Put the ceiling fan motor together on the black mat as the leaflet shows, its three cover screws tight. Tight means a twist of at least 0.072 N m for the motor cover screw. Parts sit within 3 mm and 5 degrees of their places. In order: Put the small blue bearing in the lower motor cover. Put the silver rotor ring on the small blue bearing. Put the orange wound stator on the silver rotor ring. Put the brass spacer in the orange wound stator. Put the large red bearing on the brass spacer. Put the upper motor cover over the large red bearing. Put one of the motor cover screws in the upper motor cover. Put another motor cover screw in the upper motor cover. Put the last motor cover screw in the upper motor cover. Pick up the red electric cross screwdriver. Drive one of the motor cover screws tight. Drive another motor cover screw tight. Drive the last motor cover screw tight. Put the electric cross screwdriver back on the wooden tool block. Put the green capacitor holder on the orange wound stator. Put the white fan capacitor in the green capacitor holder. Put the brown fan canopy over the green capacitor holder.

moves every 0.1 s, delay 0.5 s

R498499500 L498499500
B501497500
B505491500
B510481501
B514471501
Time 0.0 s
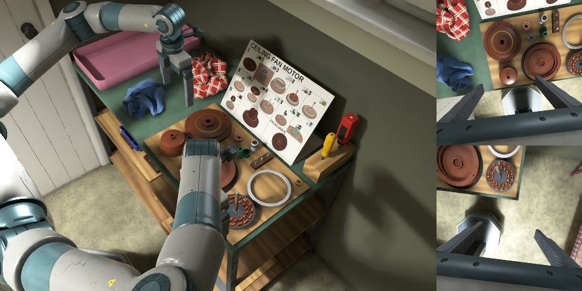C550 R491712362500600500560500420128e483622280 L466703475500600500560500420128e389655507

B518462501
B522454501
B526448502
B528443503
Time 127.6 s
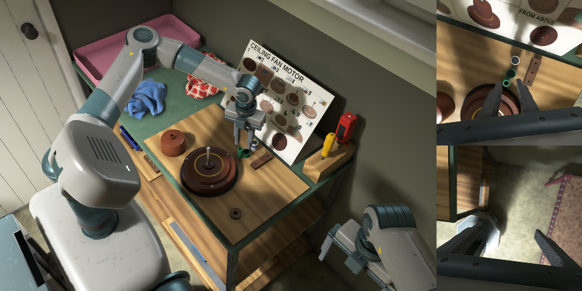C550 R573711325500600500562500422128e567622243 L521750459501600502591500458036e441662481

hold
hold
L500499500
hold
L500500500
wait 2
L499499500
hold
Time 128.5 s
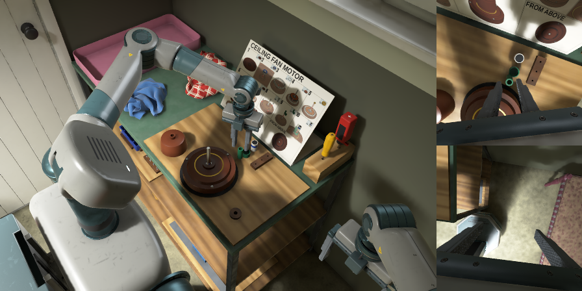C550 R574712325500600500562500422128e567622243 L519752459500600501591500459036e440663482

L499504500
L499513500
L499520500
L499523500499500500500
L499518500
L498511500
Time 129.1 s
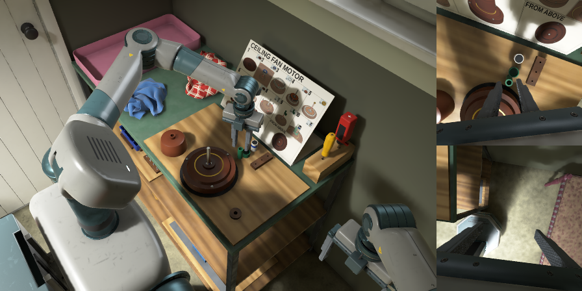C550 R574712325500600500562500422128e567622243 L520752459500600501591500459036e440663482

L498504499
hold
hold
L499499500500500500474
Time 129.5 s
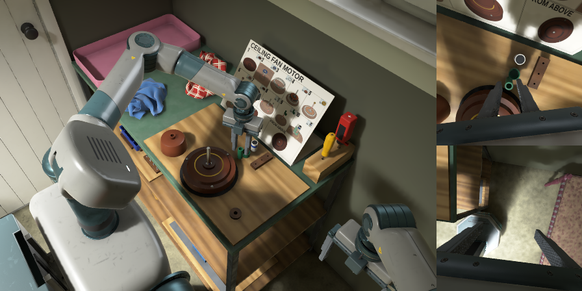C550 R574712325500600500562500422128e567622243 L520758459500600500591500459036e441667482

hold
hold
hold
L499499499
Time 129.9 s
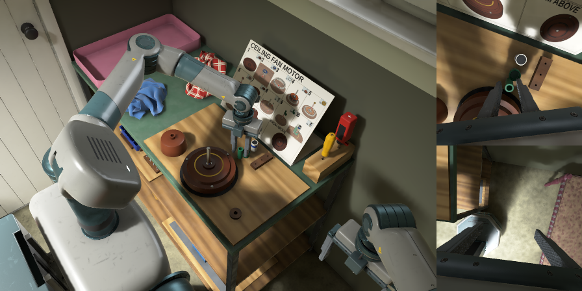C550 R574712325500600500562500422128e567622243 L519760459500600500591500459036e441668482

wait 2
L498490498500504500500
L495480497500510500500
L489468493500520500500e493481500
L482461488500529500500
L476455482500535500500
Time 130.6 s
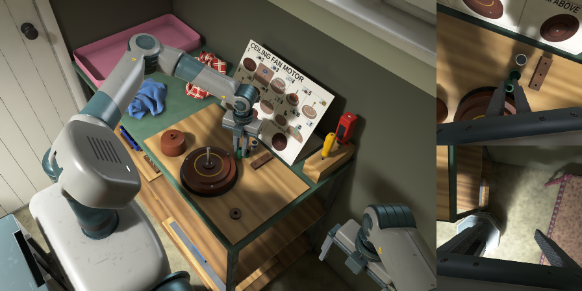C550 R574712325500600500562500422128e567622243 L519760459500600500591500459019e441668482

L471452479500538500500
L467451476500539501500
L465451475500540501500
L465453475500540501500e477478499
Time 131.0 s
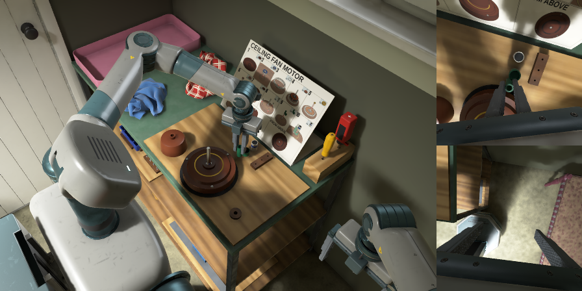C550 R574712325500600500562500422128e567622243 L518755458500600500587500450019e439666482

L467457476500539501500e479480499
L471465478500538501500e483484499
L475474482500537501500e487490499
L482484487499530501500
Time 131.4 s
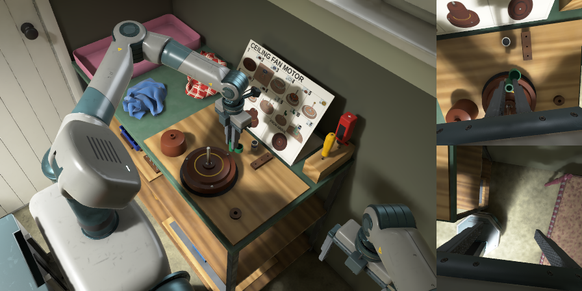C550 R574712325500600500562500422128e567622243 L510740452501600500558500419019e431657483

L489492493499522501500
L494496496499513501500
L497499498500507500500
L498499498
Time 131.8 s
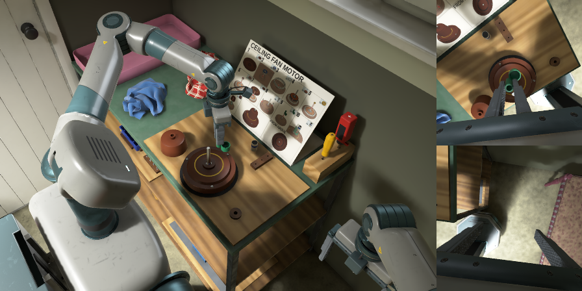C550 R574711325500600500562500422128e567622243 L499725444501600501516501401019e423651483

hold
L499499499500501500500
hold
hold
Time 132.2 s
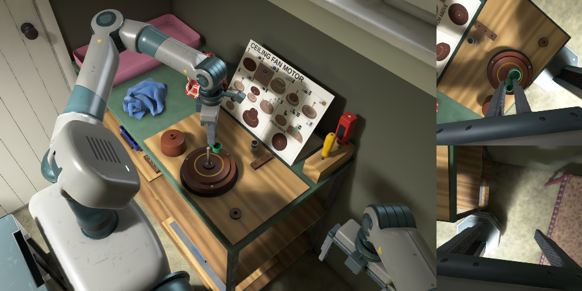C550 R574712325500600500562500422128e567622243 L494721441500600500487500401019e420650483

hold
L494504500
L489510501500499500500
L489514501
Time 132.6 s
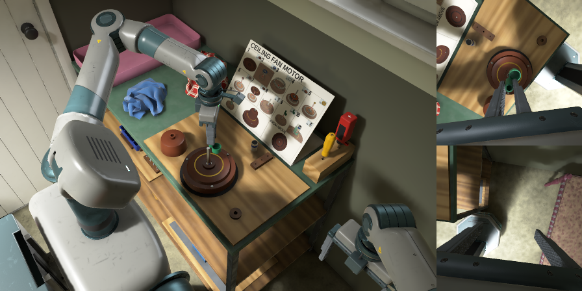C550 R574712325500600500562500422128e567622243 L494721440500600500484500401019e420650483

L492515501
L496520500
L499526500e504512502
L499534499e505516503
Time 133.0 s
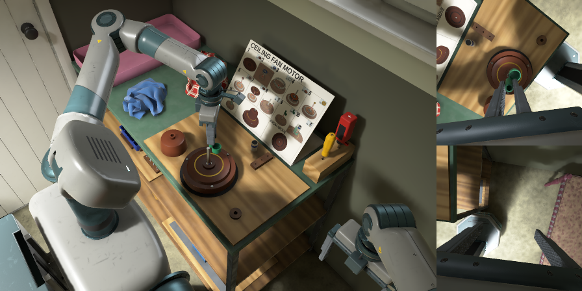C550 R574712325500600500562500422128e567622243 L494722440500600500483500401019e420650483

L499538499e506519503
L499536499e505519503
L499531500
L499519500
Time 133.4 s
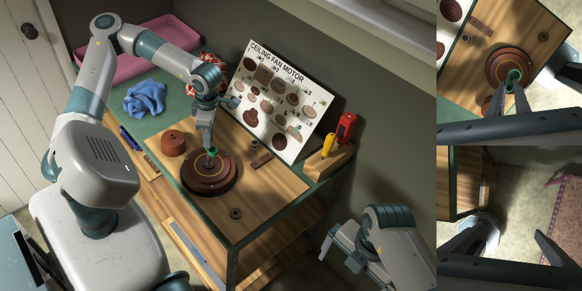C550 R573711325500600500562500422128e567622243 L491727441500600500484500401019e418653484

hold
L499502499
hold
hold
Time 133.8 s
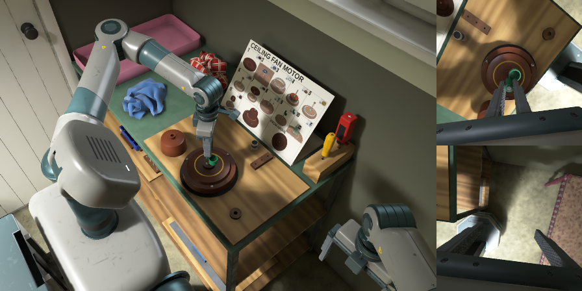C550 R574712325500600500562500422128e567622243 L491739441499600500484500401019e420659485

L499500499500500500511
hold
L499499500
hold
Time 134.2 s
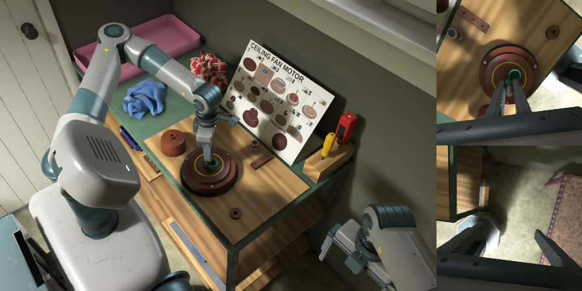C550 R574712325500600500562500422128e567622243 L491744441500600500484500401019e420661485

hold
hold
hold
L500487499
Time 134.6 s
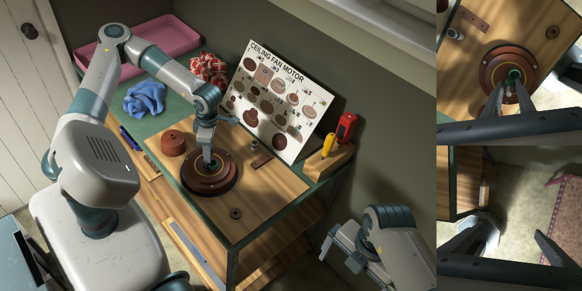C550 R574712325500600500562500422128e567622243 L491744441500600500484500401030e420662485

L501474500
L505460503500498499500
L510454507500495500510e501476496
L521461514500491500500e510479495
L532473521500488500500e520485495
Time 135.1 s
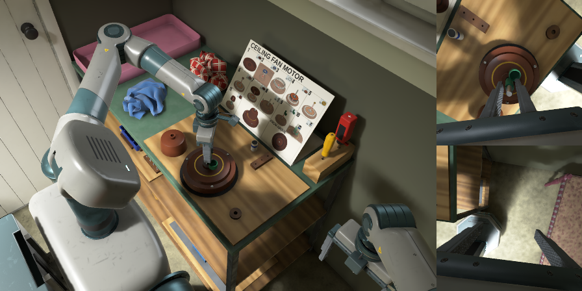C550 R574712325500600500562500422128e567622243 L491744441500600500484500401030e420661485

L541493527500485500500e528497496
L546509531500484500500e534504496
L547523532500484500500
L547530532501484500500
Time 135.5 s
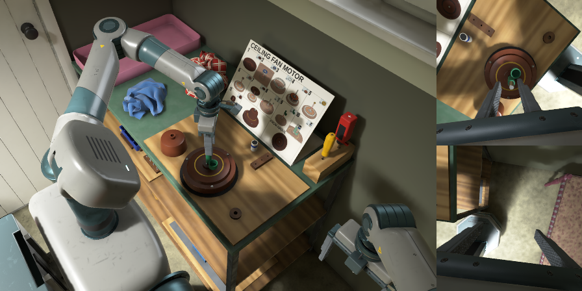C550 R573712325500600500562500422128e567622243 L493732442500600500487500401040e419656485

L545535531501485499500
L543538530501485499500
L540541528501486499500
L537541525501486499500
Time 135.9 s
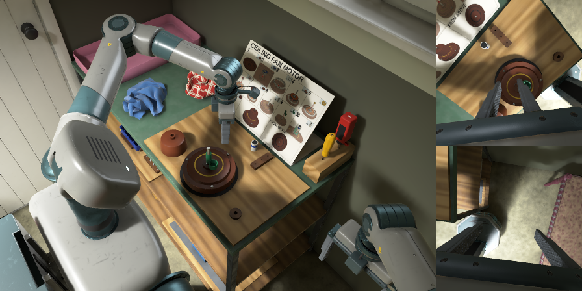C550 R574712325500600500562500422128e567622243 L507729451500600499504499400040e427653483

L529536520501488499500
L521528514501491499500e521516494
L511517508e512509496
Le508503497
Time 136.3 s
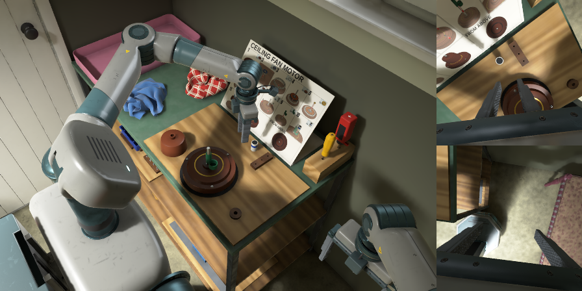C550 R574712325500600500562500422128e567622243 L523741461499600499522499402040e439659481

L500503501501499499500
hold
hold
hold
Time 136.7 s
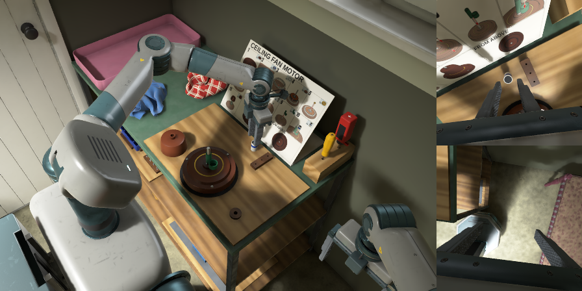C550 R574712325500600500562500422128e567622243 L532752468499600499534499406040e449667479

L499497500500496500500
L499495499500492500500
L499493499500486500500
L499494499500482500500
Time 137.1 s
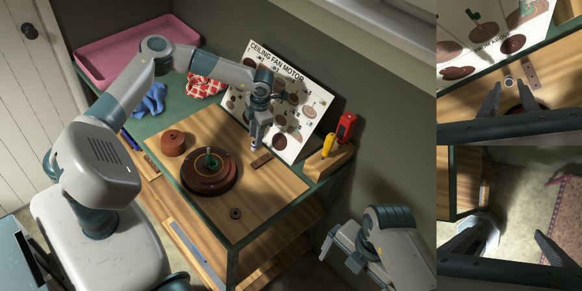C550 R574712325500600500562500422128e567623242 L533754468500600500536500407040e451667478

L499495500500479500500
L499497500500477500500
L498500500500477500500
L498502500500478500500
L498504500500482500500
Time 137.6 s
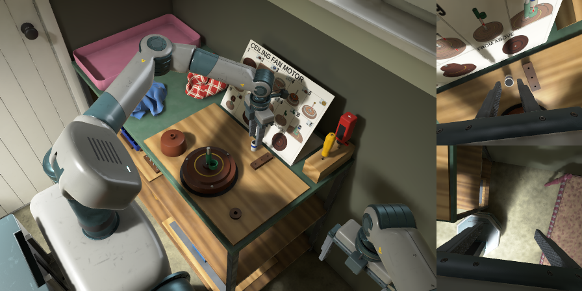C550 R574712325500600500562500422128e567623242 L533753468500600500543500410040e450667478

L499505500500487500500
L499504500500492500500
hold
hold
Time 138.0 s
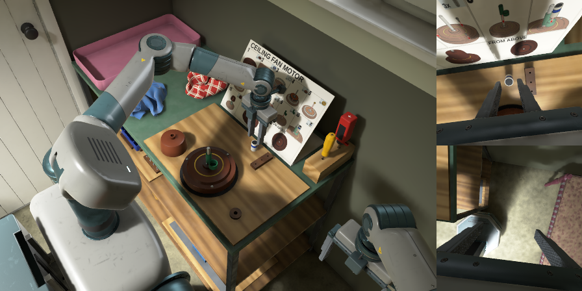C550 R574712325500600500562500422128e567623242 L533752468500600500564500423040e450666478

hold
L499508499
L499516499
L499521500
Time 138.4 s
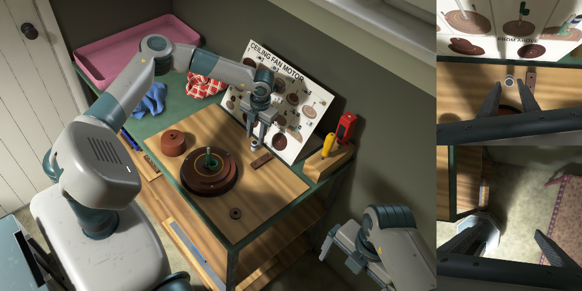C550 R574712325500600500562500422128e567623242 L533753469500600500577500436040e451667478

L499519501
L499512500
L499506499
hold
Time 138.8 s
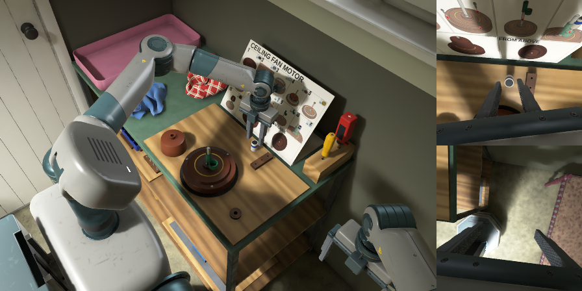C550 R574712325500600500562500422128e567623242 L533755468500600500578500437040e451667478

hold
L499499500500500499473
hold
hold
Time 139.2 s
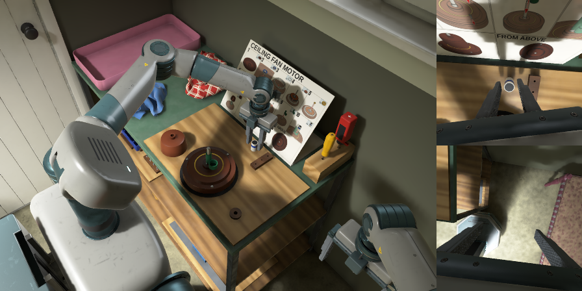C550 R574712325500600500562500422128e567623242 L533761469499600500578500437040e452671478

hold
hold
hold
L496492498500498500500
L493485495500494500500
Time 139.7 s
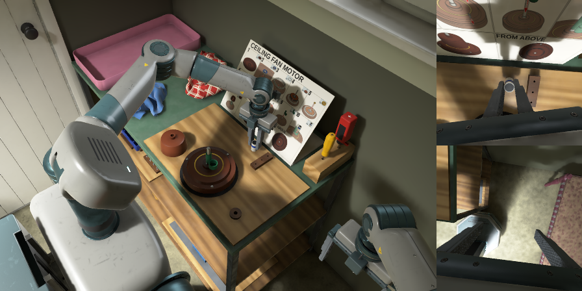C550 R574712325500600500562500422128e567623242 L533761468500600500578500437023e451671478

L487475489500488500500e492482502
L481469484500484500500
L474462478500481501500
L469457474500480501500
L466455471500480501500
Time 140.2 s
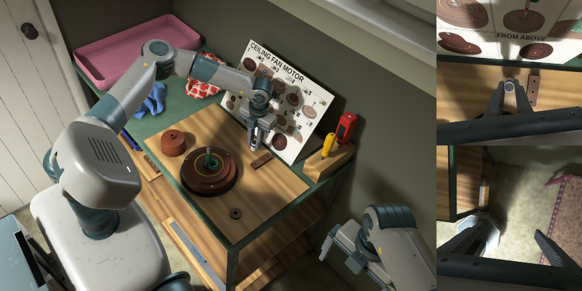C550 R574712325500600500562500422128e567623242 L533760468500600500578500438022e451671479

L464455470499480500500
L462456468499480500500
L461458467499480501500e474473501
L460463467499480501500e477474499
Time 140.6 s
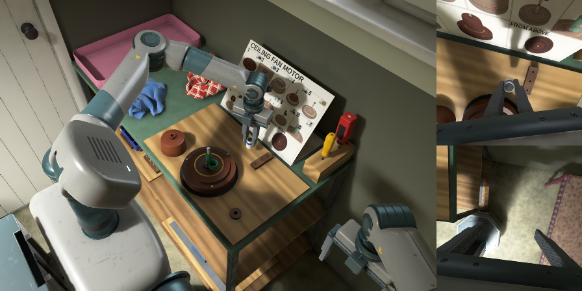C550 R574712325500600500562500422128e567622243 L527750463500600501588500453022e446664480

L461469466499479501500
L462479468499478501500
L465490471499478501500
L471507476499479501500
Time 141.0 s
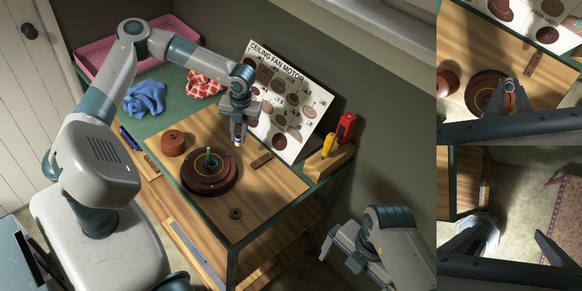C550 R574712325500600500562500422128e567622243 L515735453501600501597499475022e436655481

L478521481499481500500
L486528488500486500500e502510502
L492526493500491500500
L496518497
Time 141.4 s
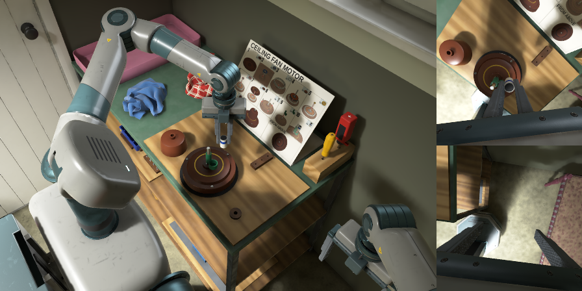C550 R574712325500600500562500422128e567622243 L502726442500600501600500500022e428647481

L498509498
hold
hold
hold
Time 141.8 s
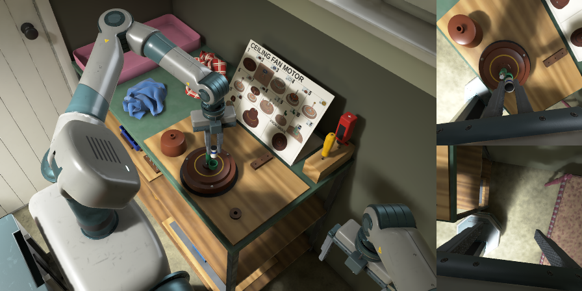C550 R574712325500600500562500422128e567622243 L495732436500600500598500520022e425649482

hold
hold
L499506500
L499512500
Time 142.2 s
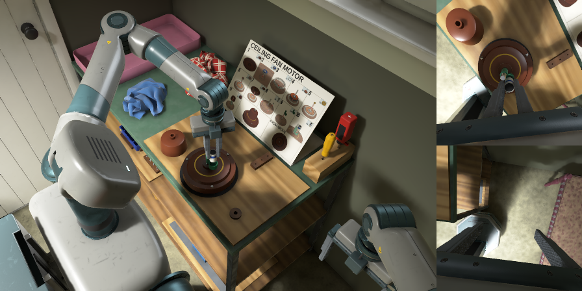C550 R574712325500600500562500422128e567622243 L495736436500600500597500522022e426650482

L499516500
L499515499
L499514499
L499514499
L499511499
hold
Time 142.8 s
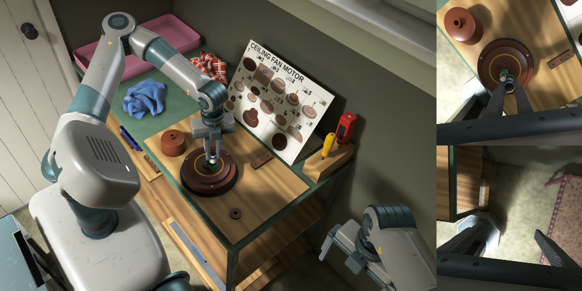C550 R574712325500600500562500422128e567622243 L495738436500600500597500522022e426651483

hold
hold
L499499500
hold
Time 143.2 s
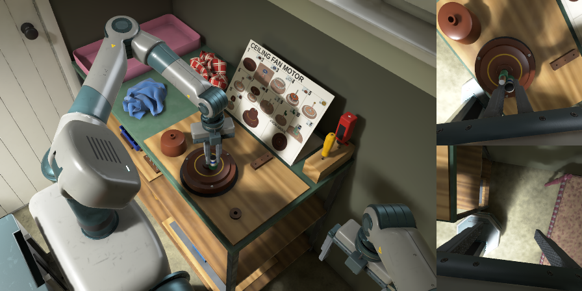C550 R574712325500600500562500422128e567622243 L495743436500600500597500522022e428655483

L499499500500500500510
hold
L499499500
hold
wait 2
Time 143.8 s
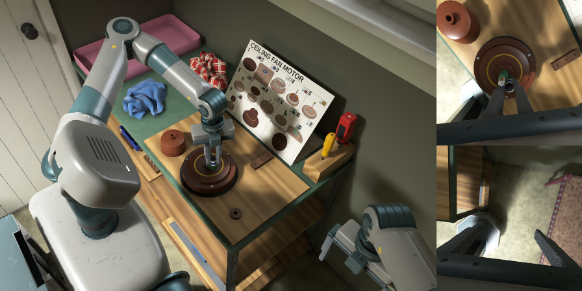C550 R574712325500600500562500422128e567622243 L495744436500600500597500522022e428656483

L498487500
L496475501500502500500e493485498
L490461503500512500500e483479498
L482455506500523500506e473478498
L472458511500533500500
L464466516500537500500
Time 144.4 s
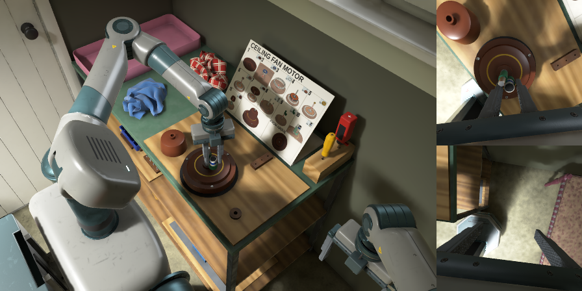C550 R574712325500600500562500422128e567622243 L495744436500600500597500522032e428656483

L458478521500538500500
L454488525500538501500
L454498530500538501500
L455506534500538501500e441522497
